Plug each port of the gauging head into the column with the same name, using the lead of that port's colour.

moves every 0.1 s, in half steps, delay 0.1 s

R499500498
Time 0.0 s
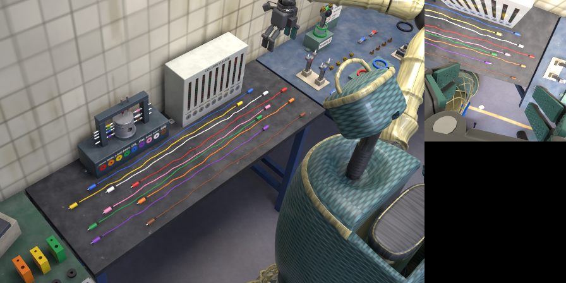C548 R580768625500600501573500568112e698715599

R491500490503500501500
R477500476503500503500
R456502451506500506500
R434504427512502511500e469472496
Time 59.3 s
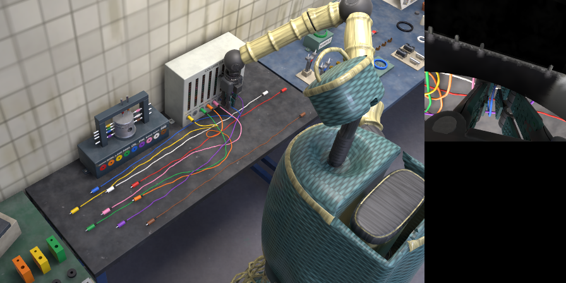C548 R541855632498600503573500569012e643731629

R489494510513500513500e515498499
R487492513515500514500
R484490516515502514500
R484490516512502511500
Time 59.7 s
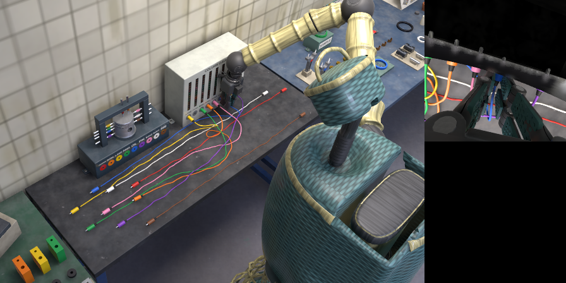C548 R540855633492599509572500569012e644731629

hold
hold
R494490506
R498490501506500504510
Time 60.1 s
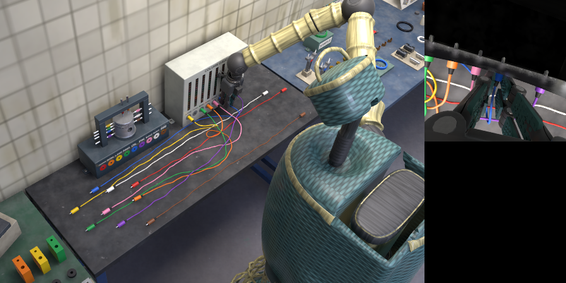C548 R540855634490599511573500568012e645730628

R500490500
hold
hold
R500498500
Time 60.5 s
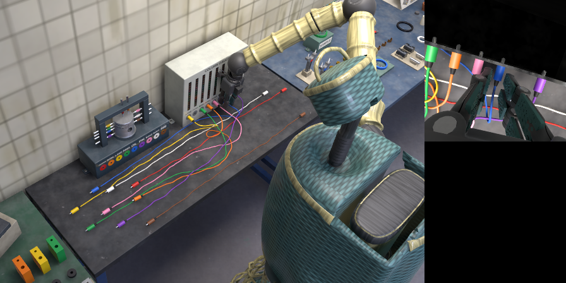C548 R540854634488599513573500568022e646729628

R503484497
R511466496500506500520
R530452507497526499500e540484489
R551452519497548497500e553486487
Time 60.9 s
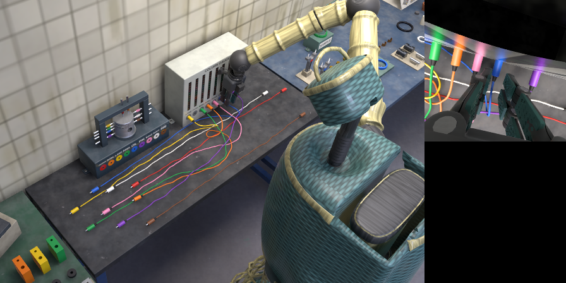C548 R542849634489598513576500565029e648727627

R563468532494564496500e551488487
R566488539494570496500e541494491
R564500542495574497500e538504494
R564506542493574498500e538506494
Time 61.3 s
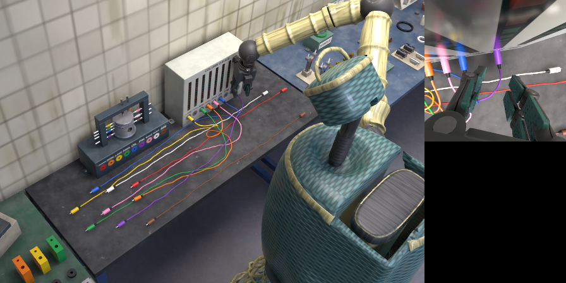C548 R555843641497599513597500523042e659725624

R563508544493574498500e536506494
R563510544493572498500e537512496
R560512541494568500500e539514496
R555514539496564501500e537514496
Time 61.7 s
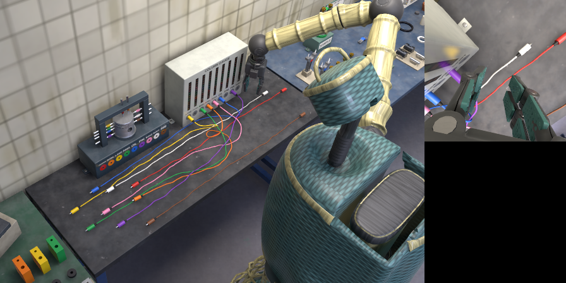C548 R569845651502600507595500467042e668727623

R549520532496556501500e529516499
R540524527498546501500e523516499
R530532520498536501500e513518502
R521536514500524500500e504516505
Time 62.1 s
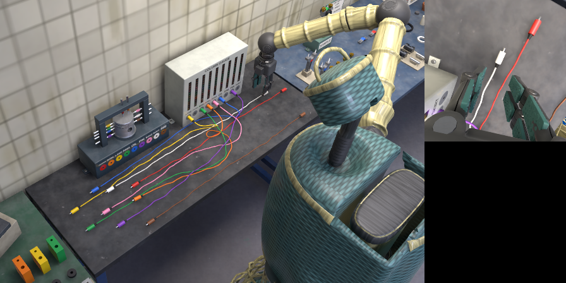C548 R579850658503600503574500433042e675731623

R511530507500512500500
R503522501
R500510500
hold
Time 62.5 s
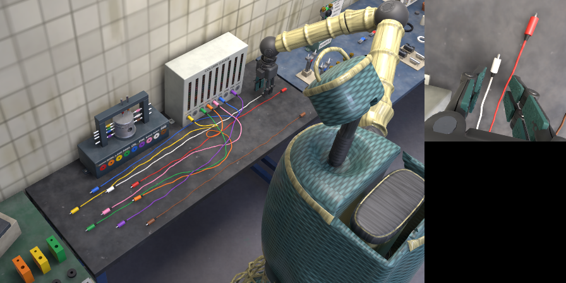C548 R582857660503600502568499427042e675734624

R499498498
hold
R497502499500500500479
R494516502
R491530505
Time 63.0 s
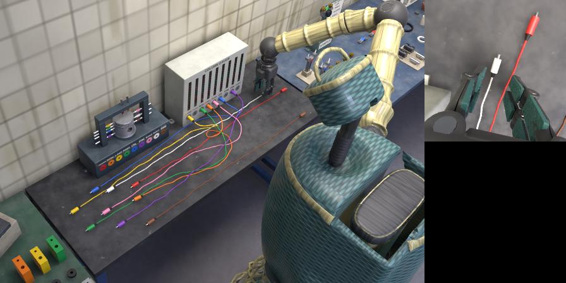C548 R581857660503600502569500427038e675734624

R493536504e480514511
R496530501e488514508
R500522500e494510506
R500512500e497506503
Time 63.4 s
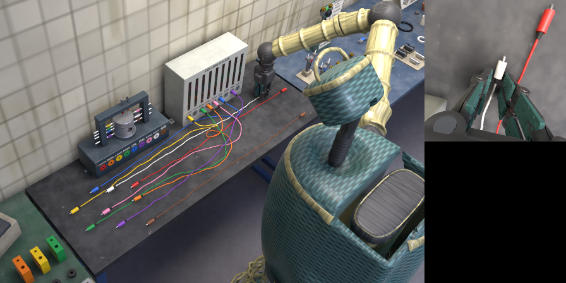C548 R580865661503600502569499427021e671736626

R499506498
R501504497500502500500
R501504497500502500479
hold
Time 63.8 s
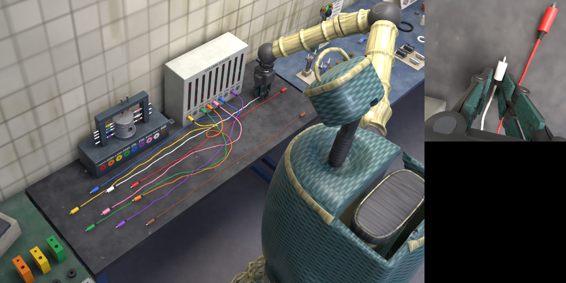C548 R580865661502600502568500427021e671737626

hold
R501504497
hold
hold
R501486497
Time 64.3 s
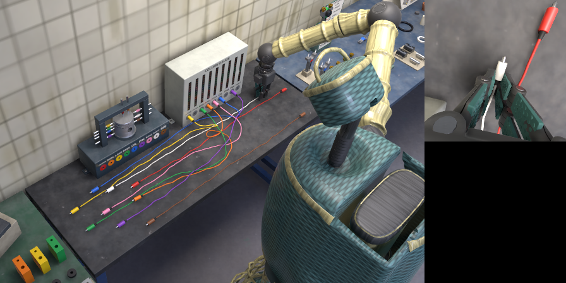C548 R580865661502600503568500427012e670737626

R501464496499496498500
R494434487500478500500e525480485
R487420479500458500500e530480484
R483434474500440500500e523486488
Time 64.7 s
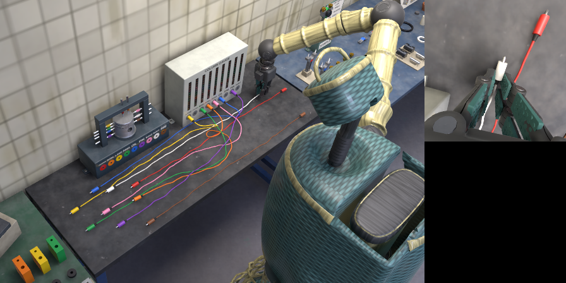C548 R580860660503600502571500429012e674734624

R482460472500430500500e513494494
R480480473500426500500e506502498
R479488469500426500500e502502499
R479494469500426500500e499506503
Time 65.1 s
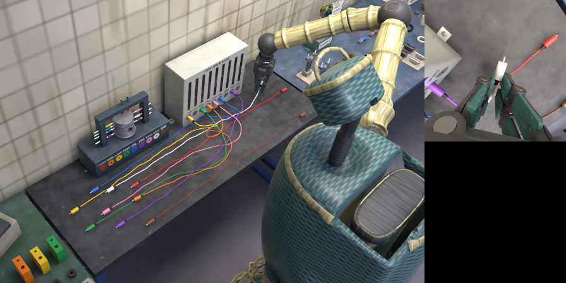C548 R576848654501600504597500475012e677732623

R478496471500426500500e499508504
R479500473500430500500e497508505
R480504477501434502500e493508504
R479508482501442502500e489508506
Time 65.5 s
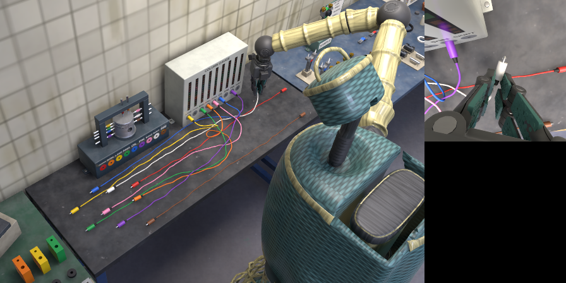C548 R572847648499600504595500530012e677733623

R479512486501452502500e485508507
R479522494500462500500e480510511
R482528502500472500500
R485526505500486500500
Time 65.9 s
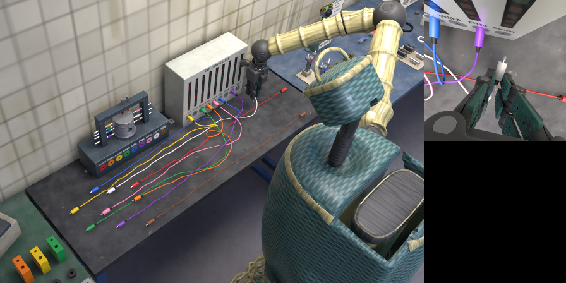C548 R567850645497600504577500564012e673735625

R489518506501496502500
hold
R500500500
hold
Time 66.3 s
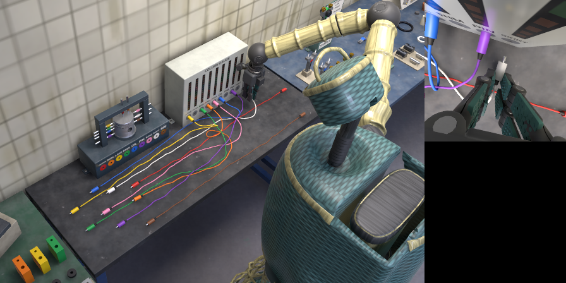C548 R565855646497600503573500569012e670736627

hold
hold
hold
hold
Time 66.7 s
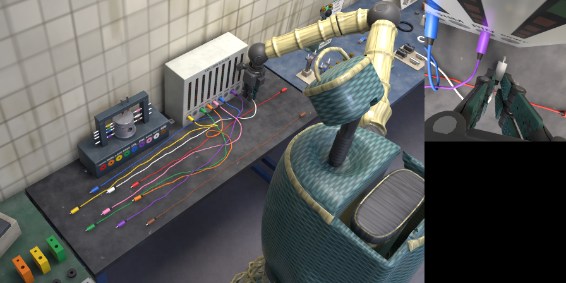C548 R565855646496600504573500568012e670736626

R490500509
R481498519499500498500
R480498517
R487500513
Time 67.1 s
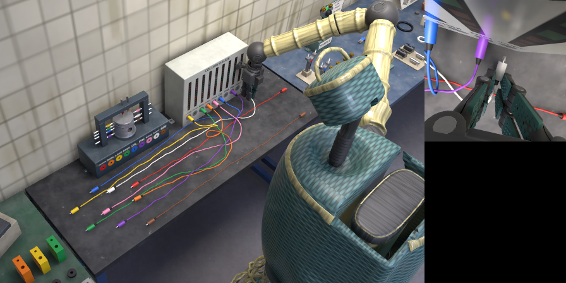C548 R563854649497600503573500568012e667736627

R492500509
R492498509503500501500
R490498509506500504500
R489496510511500509500e514502497
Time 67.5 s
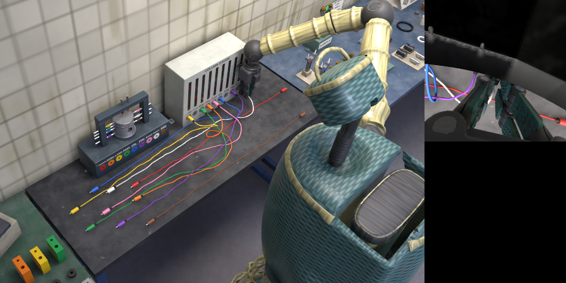C548 R561855651497600503573500569012e664736628

R487494513513500513500
R486492515513500513500
hold
R489490510
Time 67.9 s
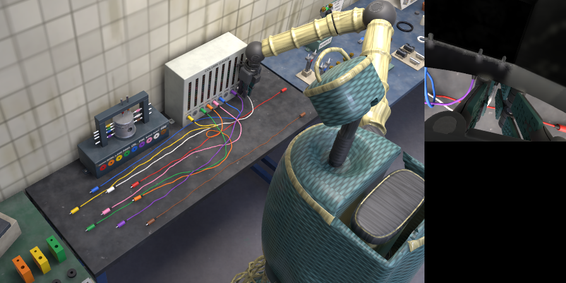C548 R560855652492599509573500569012e666736627

R489492510506500504500
hold
hold
R496490506
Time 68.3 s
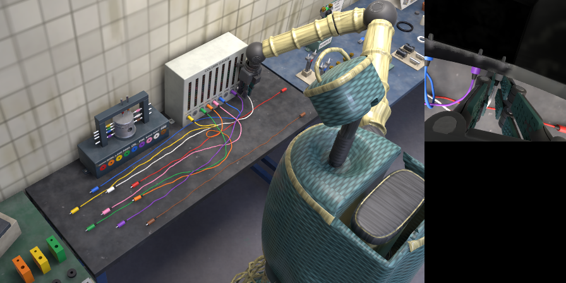C548 R560855652491599510573500569012e666736627

R498492501504500505510
hold
R499494498
hold
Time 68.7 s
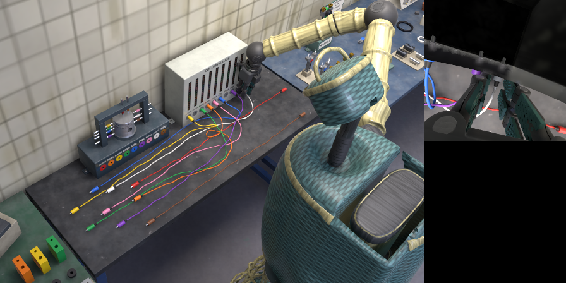C548 R559854652490599511573500569022e667736627

R501496497
R504482494
R513464489499506498520
R539452477499526498500e551490481
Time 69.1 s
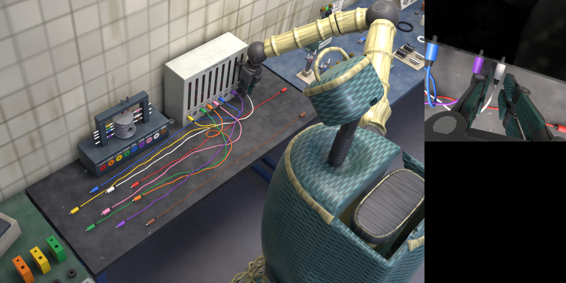C548 R560853652489599511573500569022e669736626

R566452465497546497500e573494474
R588468460497562497500e585504470
R594486460494570496500e587518471
R594500460492574496500e587532471
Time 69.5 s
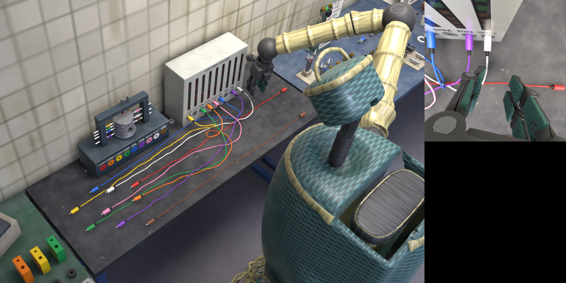C548 R573843646494599513590500543042e684734621

R592506461495574497500e589542469
R583508464495566497500e585554470
R572506470495556497500
R561506475495548497500
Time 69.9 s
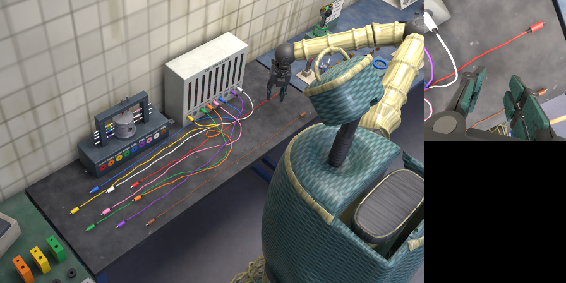C548 R593844638500600510600501491042e704745614

R541506482497534499500
R523504488497520499500
R516504492497514497500e521536493
R516502492499512498500e520542491
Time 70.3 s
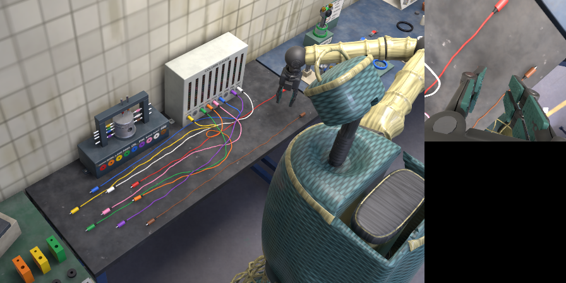C548 R603845634502600507594501465042e716757609

R516504492500512500500e522546489
R515502493500512500500e525580487
R512502492499510498500e528628482
R514504491497512499500e521640480
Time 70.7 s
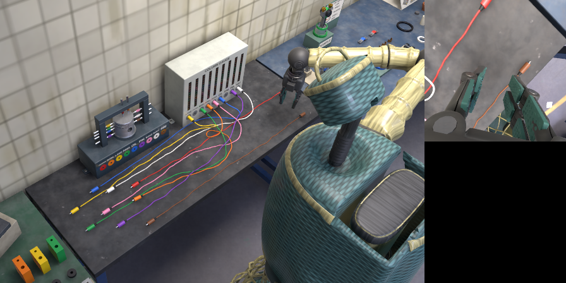C548 R606846633503600506590500457042e722771606

R515504493498512501500e512610479
R516502492500512500500
R525508487499520498500
R538514481499530498500
